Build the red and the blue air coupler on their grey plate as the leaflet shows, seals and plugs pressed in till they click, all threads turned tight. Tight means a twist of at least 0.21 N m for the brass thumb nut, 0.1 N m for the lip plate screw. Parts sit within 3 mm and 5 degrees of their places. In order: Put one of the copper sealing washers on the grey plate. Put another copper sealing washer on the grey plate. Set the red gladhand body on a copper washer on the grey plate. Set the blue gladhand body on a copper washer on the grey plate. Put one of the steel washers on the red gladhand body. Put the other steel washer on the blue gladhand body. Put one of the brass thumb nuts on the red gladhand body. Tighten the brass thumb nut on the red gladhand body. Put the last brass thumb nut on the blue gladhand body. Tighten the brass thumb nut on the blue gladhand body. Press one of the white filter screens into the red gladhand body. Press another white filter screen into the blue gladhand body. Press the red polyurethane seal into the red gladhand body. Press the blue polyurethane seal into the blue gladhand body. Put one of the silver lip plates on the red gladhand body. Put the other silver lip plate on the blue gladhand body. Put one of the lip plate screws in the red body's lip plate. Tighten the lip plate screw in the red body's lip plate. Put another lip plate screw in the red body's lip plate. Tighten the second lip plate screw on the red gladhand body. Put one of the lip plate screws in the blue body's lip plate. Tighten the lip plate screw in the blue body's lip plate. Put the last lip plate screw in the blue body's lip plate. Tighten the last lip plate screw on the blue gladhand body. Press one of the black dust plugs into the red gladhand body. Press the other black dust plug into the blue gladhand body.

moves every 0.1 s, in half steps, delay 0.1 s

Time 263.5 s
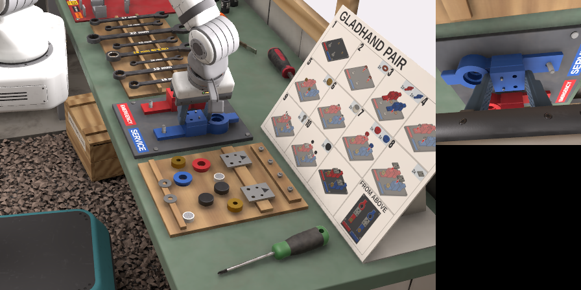C534 R498684539487593535406499467044e450567560

R500502500500500500500
R498498500
R498484500
R499468496500502500500
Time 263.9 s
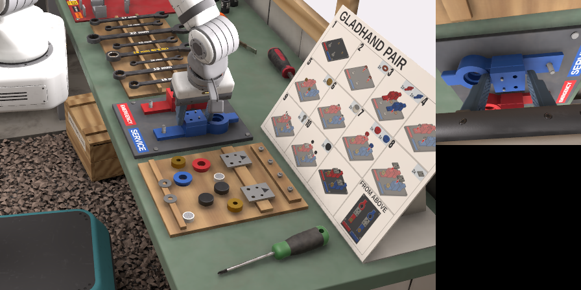C534 R498684539488593535406500467051e450567560

R496464482496512501500
R491470467493526504500
R488482452489546506500
R486492442485562507480
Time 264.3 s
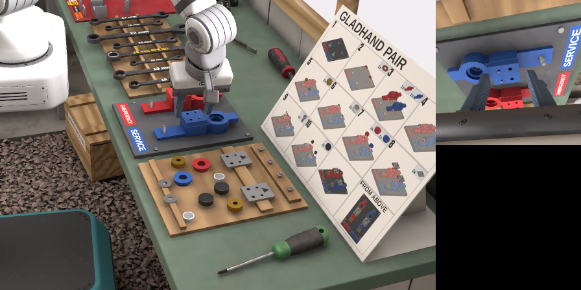C534 R497677536490594533403498476051e446564561

R484498434483570508500
R483500430483572508500
R482500426481572508500
R482500424481572508500
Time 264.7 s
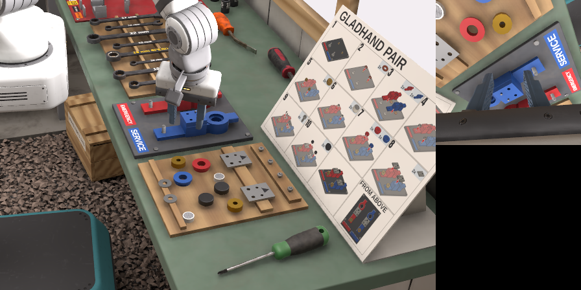C534 R494676522499597526403492524037e441563558

R480500425481572508500
R480502425481572508500
R481504428481572508500
R480506435483568508500
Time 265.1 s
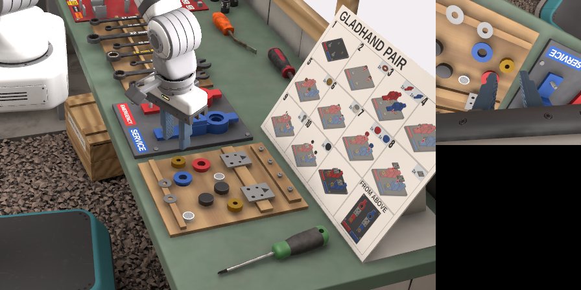C534 R489677504503599510434494575031e437563554

R482516445487556507500
R487528458489542504500
R493540475495522503500
R498540488
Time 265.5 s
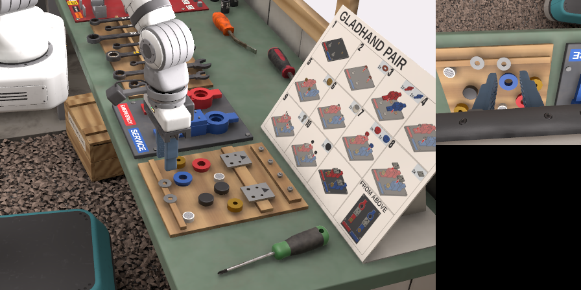C534 R486681494500600500466500594031e439566549

R499528496
R500512500498500500500
hold
hold
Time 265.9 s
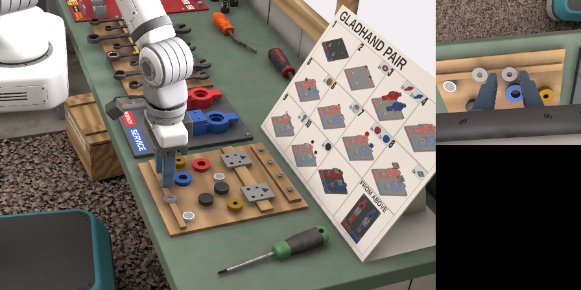C534 R486686493500600500467500594031e440568548

hold
R500500500
R500504500
R500510500
R498512502
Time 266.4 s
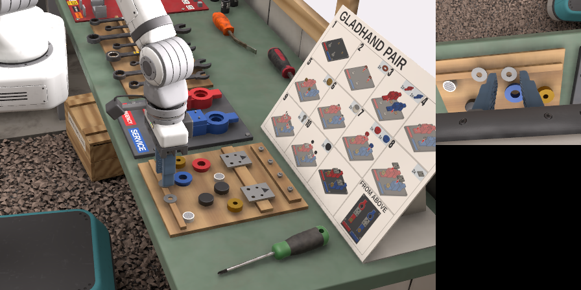C534 R486686493500600500467500594031e440568548

R498512502
R500512500
R500512500
R500510500
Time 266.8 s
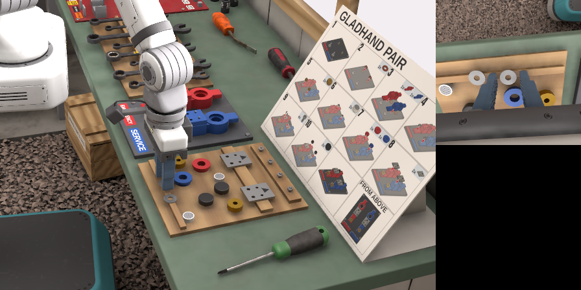C534 R486689493500600500467500594031e441569547

R500500500
hold
hold
hold
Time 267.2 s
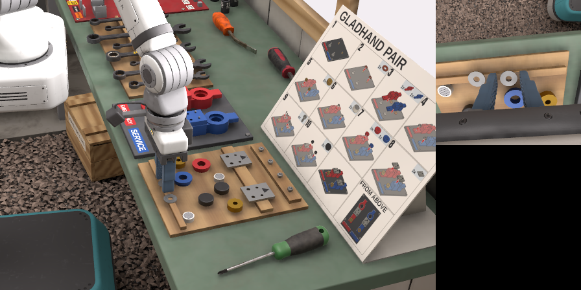C534 R486690493500600500467500594031e441570547

hold
hold
R500500500500500500488
hold
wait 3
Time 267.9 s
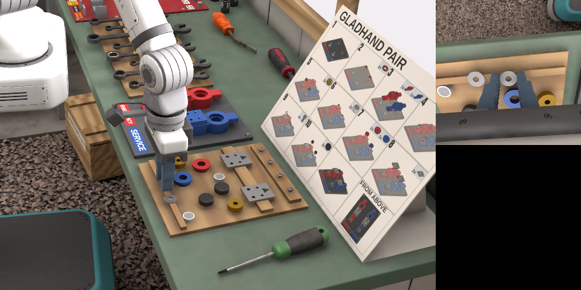C534 R486690493500600500467500594023e441570547

hold
R498488500
R499472504
R496446517
R494432538
R488444570
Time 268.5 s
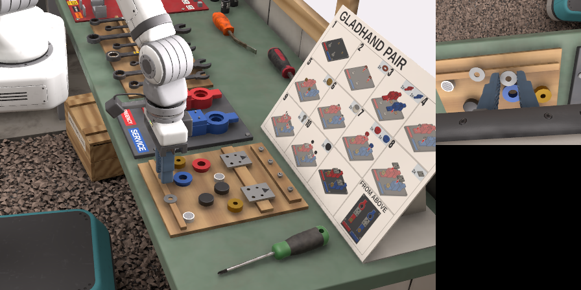C534 R485682496500600500467500594023e437564552

R484474597
R482494610
R481498610
R481498610502500500500
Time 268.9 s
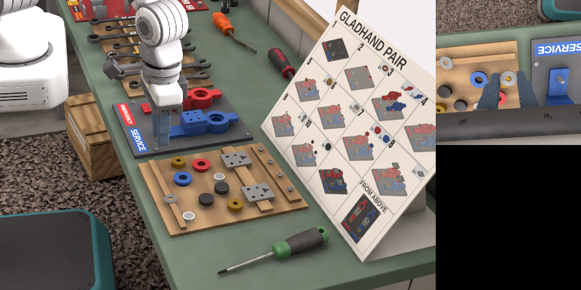C534 R482677516500600499467501594023e432554566

R481500612
R483500612
R482502610
R482506608
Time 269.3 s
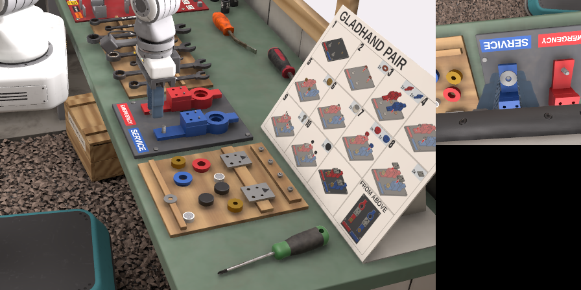C534 R478677539500600499467501594023e427548578

R483512602
R489526572
R493536536
R498530511
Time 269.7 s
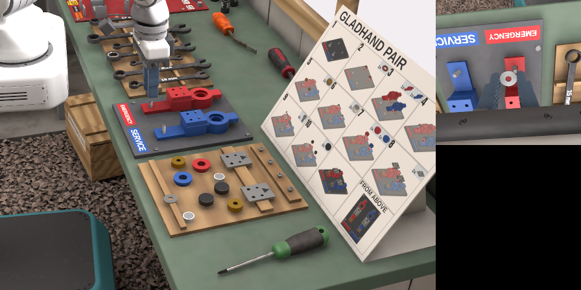C534 R475681557500600499467500594023e427547583

R500514502
R500504500
hold
hold
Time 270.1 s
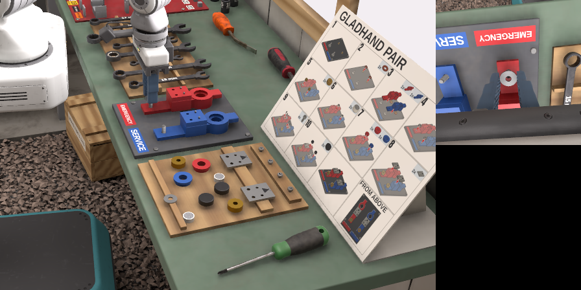C534 R475684558500600500467500594023e429548583

hold
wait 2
R500502500
R500504500
R500508500
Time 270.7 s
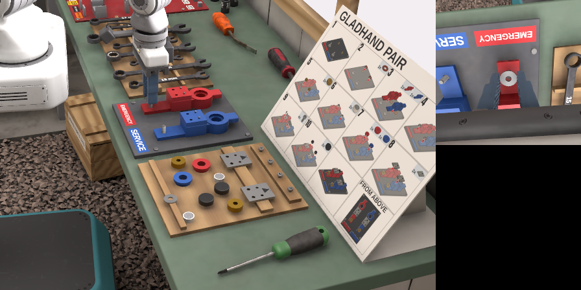C534 R474684558500600500467500594023e429548582

R500512500
R500512500
R500512500
R500510502
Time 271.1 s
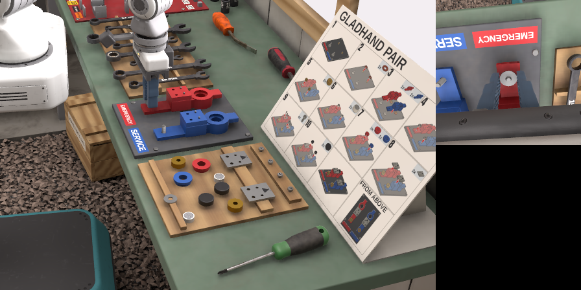C534 R475686558500600500467500594023e431549582

R500512500
R500512500
hold
hold
